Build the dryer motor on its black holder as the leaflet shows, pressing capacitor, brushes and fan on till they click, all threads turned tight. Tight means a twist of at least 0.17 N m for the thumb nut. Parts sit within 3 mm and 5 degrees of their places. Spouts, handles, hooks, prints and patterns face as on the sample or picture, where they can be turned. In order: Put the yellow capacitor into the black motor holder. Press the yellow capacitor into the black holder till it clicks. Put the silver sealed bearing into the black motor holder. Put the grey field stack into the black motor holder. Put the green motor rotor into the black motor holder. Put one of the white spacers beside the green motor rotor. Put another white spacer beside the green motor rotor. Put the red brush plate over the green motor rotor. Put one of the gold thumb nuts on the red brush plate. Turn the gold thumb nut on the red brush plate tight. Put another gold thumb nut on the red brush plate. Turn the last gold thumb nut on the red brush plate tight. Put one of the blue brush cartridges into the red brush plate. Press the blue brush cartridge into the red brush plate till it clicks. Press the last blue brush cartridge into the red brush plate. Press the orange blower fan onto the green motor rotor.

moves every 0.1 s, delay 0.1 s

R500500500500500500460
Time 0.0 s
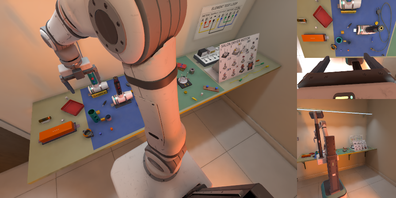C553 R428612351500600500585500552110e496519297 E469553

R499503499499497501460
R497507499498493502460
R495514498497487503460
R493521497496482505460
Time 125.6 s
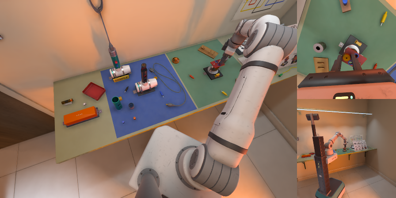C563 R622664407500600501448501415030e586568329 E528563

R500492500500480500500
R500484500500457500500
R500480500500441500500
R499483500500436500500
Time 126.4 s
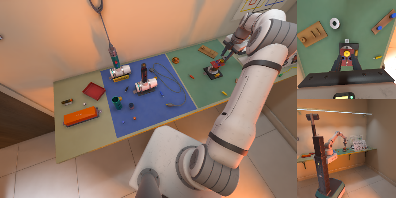C563 R622656407500600501565501424030e586564328 E528563

R500500500500443500500
R500500500500443500500
R500500499500443500500
R500500499500443500500
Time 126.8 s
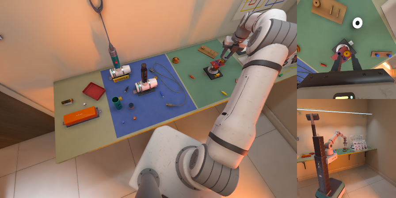C563 R622656407499600501600501494030e586564328 E528563

R500500500500444500500
R500499500500443500500
R500500500501443500500
R500500500501443500500
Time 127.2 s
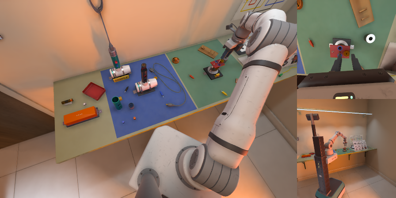C563 R622656407499600500575500566030e586564328 E528563

R500504500500441500500
R500509500500438499500
R499513500500436500500
R500513499501435500500
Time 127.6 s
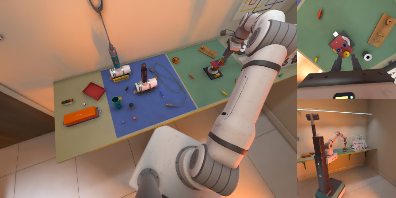C563 R622658407500600500503500600030e586566328 E528563

R500513500501435500500
R500513500501437500500
R500509500500455500500
R500504499500479500500
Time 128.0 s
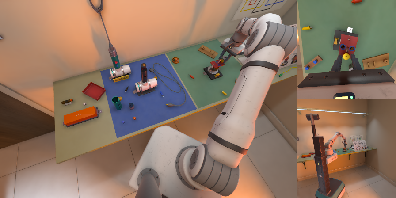C563 R622663407500600501425499567030e586568329 E528563

hold
hold
R500500500500500500500
hold
hold
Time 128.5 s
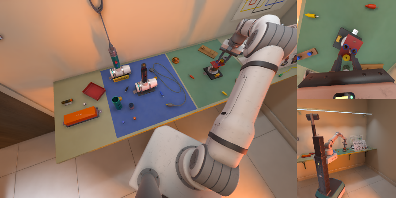C563 R622664407500600500419500559030e586568329 E528563

R500499500500500500470
hold
hold
hold
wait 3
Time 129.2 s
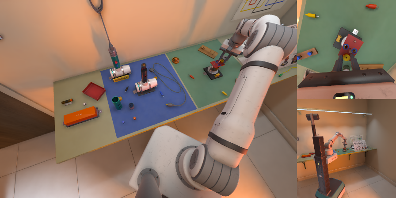C563 R622664407500600500419500559023e586568329 E528563

hold
R499500500500509500500
R499500500500530500500
R499500500500550500500
R499500500500560500500
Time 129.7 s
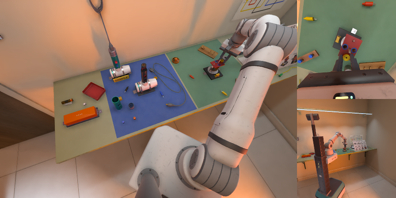C563 R622664407500600500437500577023e586568329 E528563

R499500500500561500500
R499500500500561500500
R499500500500562500500
R499500500499562500500
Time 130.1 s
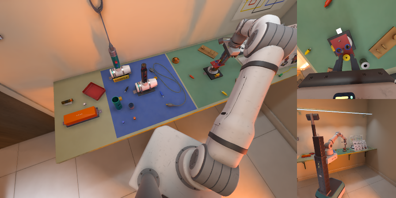C563 R622664407500600501515499599023e586567329 E528563

R499500500499562500500
R499500501500562500500
R499500501500562501500
R499500501500561501500
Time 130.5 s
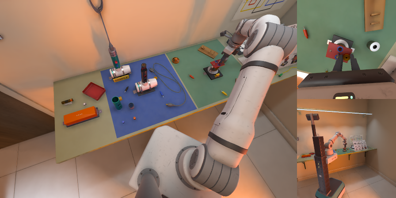C563 R622664407500600501584499555023e586567330 E528563

R499500501500561501500
R499500501500562501500
R499500501500562501500
R499500501500562501500
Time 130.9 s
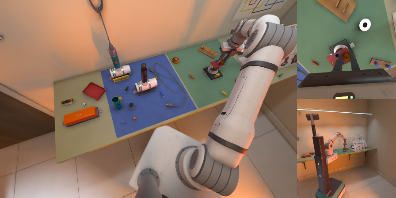C563 R622664407500600500597500474023e586567330 E528563

R499500501500562501500
R499500501500562501500
R499500501500562501500
R500500501500561501500
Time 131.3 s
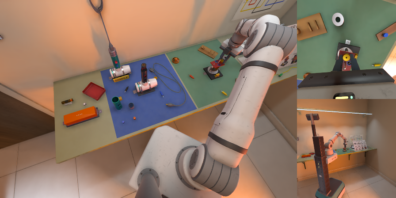C563 R622664407500600500545500411023e586568330 E528563

R500500501500561500500
R500500501500562500500
R500500500500553500500
R500500500500532500500
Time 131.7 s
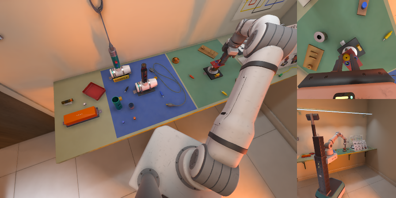C563 R622664407500600500464500407023e586568330 E528563

hold
hold
hold
R500500500500500500510
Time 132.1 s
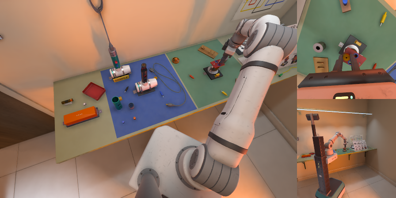C563 R622664407500600500448500415023e586568329 E528563

R500500500500500500507
hold
hold
R500497500500491500500
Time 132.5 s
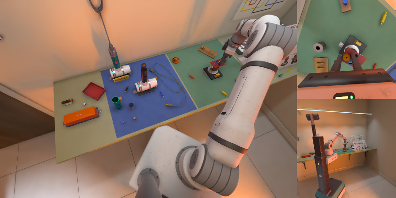C563 R622664407500600500448500415030e586568329 E528563

R500489501500468500500
R500483501501447500500
R500481500501437500500
R500485499500435500500
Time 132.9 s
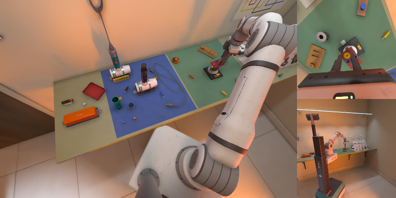C563 R622659407500600501505501400030e586565328 E528563

R500489500500435500500
R500494500500436500500
R500497500500439500500
R500499500500442500500
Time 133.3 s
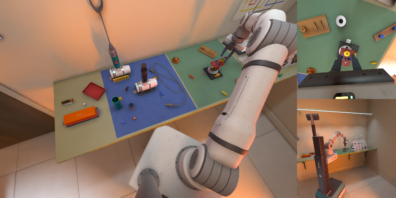C563 R622656407499600501580501440030e586564328 E528563

R500500500500443500500
R500500499500443500500
R500500499501443500500
R500500500501444500500
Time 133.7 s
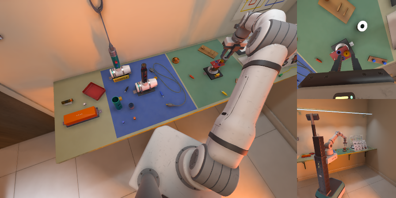C563 R622656407499600500599501514030e586564328 E528563

R500500500500444500500
R500500500500444499500
R500500500500443500500
R500501500500442500500
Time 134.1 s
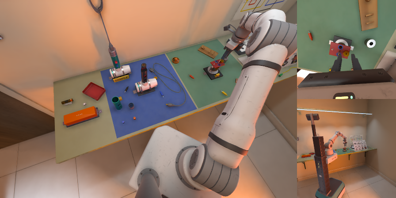C563 R622656407500600500561500579030e586565328 E528563

R500506500500439500500
R499511500501437500500
R499514499501435500500
R500514499500435500500
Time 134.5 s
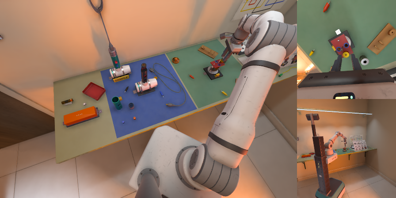C563 R622660407500600500480500598030e586566329 E528563

R501513500500435500500
R500511500500444500500
R500506500501467500500
hold
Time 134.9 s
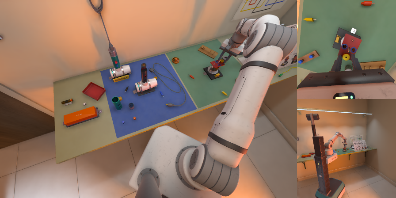C563 R622664407500600500420500560030e586568330 E528563

R500499500
hold
R500500500500500500470
hold
hold
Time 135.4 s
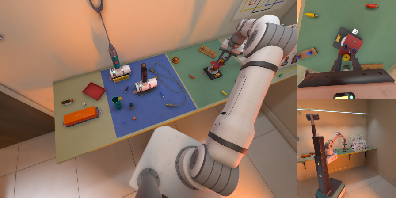C563 R622664407500600501419500559024e587568330 E528563

hold
R499500500500502500500
R499500500500519500500
R499500500500541500500
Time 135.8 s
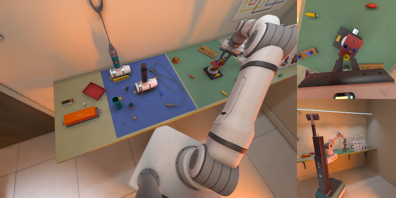C563 R622664407500600501421500561023e586568330 E528563

R499500500500557500500
R499500500500561500500
R499500500500562500500
R499500501500562500500
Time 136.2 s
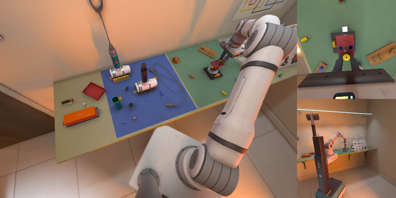C563 R622664407500600501483499599023e586568330 E528563

R499500501500562501500
R499500501500562501500
R499500501500562501500
R499500502499562500500
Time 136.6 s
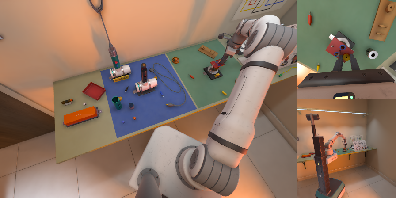C563 R622664407500600501562500578023e587568330 E528563

R499500502499562500500
R499500502500562501500
R499500502501562501500
R500500502501562501500
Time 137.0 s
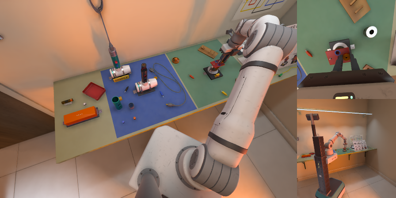C563 R622664406500600500600500506023e586568330 E528563

R500500502500562500500
R500500502500562500500
R500500502501562500500
R501500502501562500500
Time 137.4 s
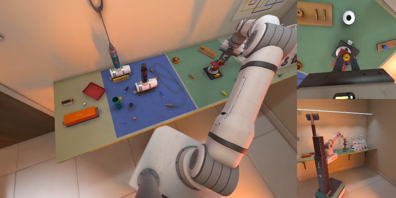C563 R622664407500600500571500429023e586568330 E528563

R501500502501562500500
R501500502500562500500
R501500501500562500500
R501500501500560500500
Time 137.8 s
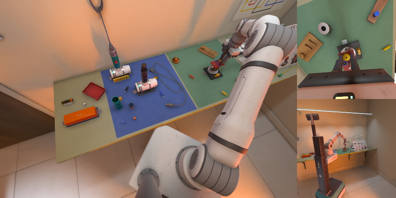C563 R622664407499600500495500400023e587568330 E528563

R501500501500543500500
R501500501500521500500
hold
hold
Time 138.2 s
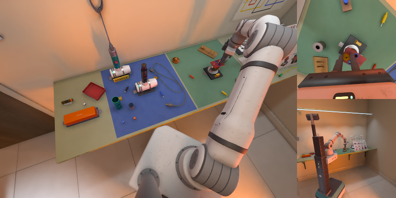C563 R622664407499600501448500415023e587568330 E528563

R500500500
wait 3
R500500500500500500510
R500500500500500500507
hold
hold
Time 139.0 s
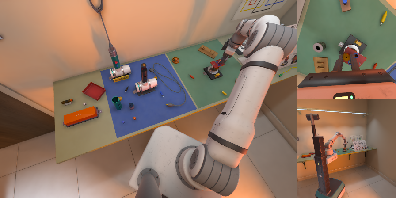C563 R622664407499600501448500415027e586568330 E528563

hold
R500495500500484500500
R501487500500460500500
R501481500500442499500
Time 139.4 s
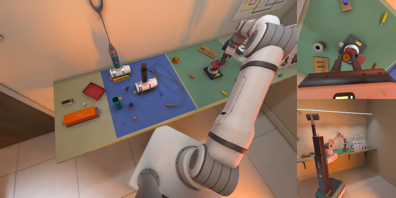C563 R622663407499600501460500408030e586567329 E528563

R500482499501436500500
R499486500500435500500
R500491500500435500500
R500495500500437500500
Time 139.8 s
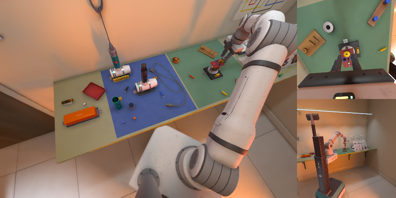C563 R622657407500600501544501410030e586565328 E528563

R500498500500440500500
R500499500500443500500
R500500500500443500500
R500500499500443500500
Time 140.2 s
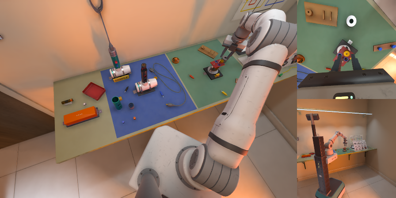C563 R622656407500600500596501471030e586565328 E528563

R500500499500444500500
R500500500501444500500
R500500500501444500500
R500500500500443500500
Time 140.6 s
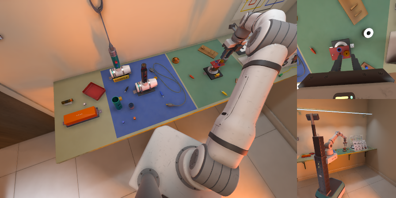C563 R622656407499600501588500547030e586564328 E528563

R500499500500443500500
R500503500500441500500
R500508499501439500500
R500513499500436500500
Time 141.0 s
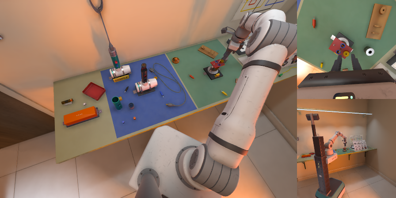C563 R622657407500600500528500596030e586565328 E528563

R500513500500435500500
R500513500501435500500
R500513500501435500500
R500510500501451500500
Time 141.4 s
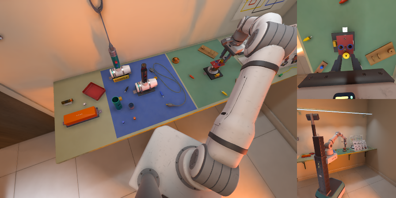C563 R622662407500600500443499582030e586567329 E528563

R500505500500475500500
R500501500500493500500
hold
hold
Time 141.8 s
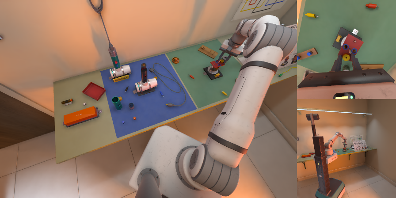C563 R622664407500600500419500559030e587568330 E528563

R499499500
R499498499500500500471
hold
hold
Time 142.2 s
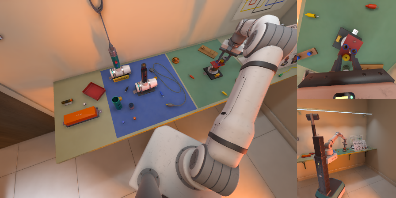C563 R622664407500600500419500559029e586568330 E528563

R500500500
hold
hold
R499500501500504500500
R499500501500524500500
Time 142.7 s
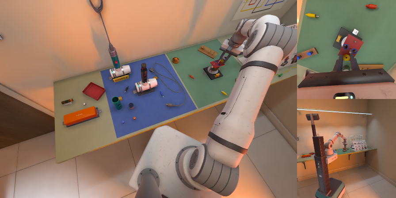C563 R622664407500600500419500559022e586568330 E528563

R499500500500545500500
R499500500500558500500
R499500500500561500500
R499500500500562500500
